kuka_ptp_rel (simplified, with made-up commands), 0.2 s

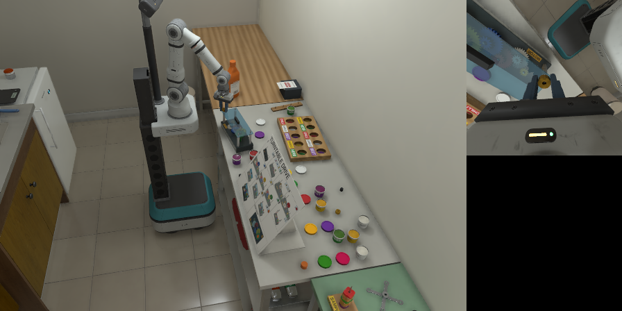R joints 27 -1 140 0 40 -81, 329 -136 142, 0 0 -100, -81 59 0, 24. Torso joints 606. Base. Camera 24 -1991 1462, 14 73 -67, 98 -18 1

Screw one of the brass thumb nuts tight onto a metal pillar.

PTP_REL {A1 -0.06, A2 0.00, A3 0.01, A4 -0.13, A5 0.02, A6 22.55}
GRIP(20.5)
